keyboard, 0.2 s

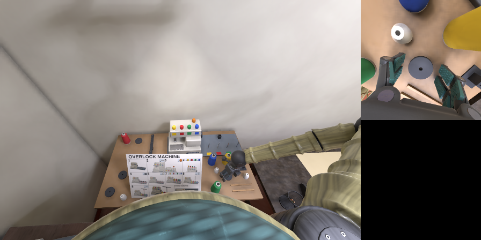R 321 902 359, 0 100 0, 92 0 39, 81. Base. Head -13 46. Camera 923, 0 72 70, 100 0 0

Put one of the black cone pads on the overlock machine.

> f1 w1
